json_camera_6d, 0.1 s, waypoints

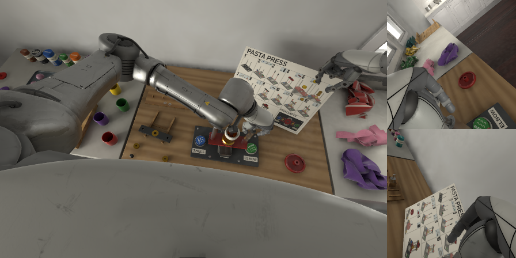R 434 -149 533, 0 40 92, -45 -82 36, 14, tips 15 30 134, 17 72 136, 7 47 80, -11 44 72. L 230 14 616, 4 39 92, -99 -12 9, 18, tips 15 -26 134, 17 -74 136, 7 -45 73, -11 -45 67. Base. Head 9 66. Camera 1582, 0 -41 -91
{"right": {"position": [0.434, -0.149, 0.533], "rotation": [-0.894, 0.412, -0.177, -0.448, -0.820, 0.355], "gripper": 0.014, "thumb": [0.015, 0.030, 0.134], "index": [0.017, 0.072, 0.136], "middle": [0.007, 0.047, 0.080], "ring": [-0.011, 0.044, 0.072]}, "left": {"position": [0.230, 0.014, 0.616], "rotation": [-0.152, 0.912, -0.381, -0.988, -0.125, 0.095], "gripper": 0.018, "thumb": [0.015, -0.026, 0.134], "index": [0.017, -0.074, 0.136], "middle": [0.007, -0.045, 0.073], "ring": [-0.011, -0.045, 0.067]}, "base": [0.000, 0.000, 0.000], "head": [0.151, 1.149]}

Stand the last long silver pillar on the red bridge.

{"right": {"position": [0.434, -0.149, 0.534], "rotation": [-0.890, 0.417, -0.182, -0.455, -0.818, 0.353], "gripper": 0.014, "thumb": [0.015, 0.030, 0.134], "index": [0.017, 0.072, 0.136], "middle": [0.007, 0.047, 0.080], "ring": [-0.011, 0.044, 0.072]}, "left": {"position": [0.229, 0.013, 0.614], "rotation": [-0.151, 0.911, -0.385, -0.988, -0.125, 0.091], "gripper": 0.019, "thumb": [0.015, -0.025, 0.134], "index": [0.017, -0.075, 0.136], "middle": [0.006, -0.047, 0.081], "ring": [-0.011, -0.044, 0.071]}, "base": [0.000, 0.000, 0.000], "head": [0.151, 1.149]}
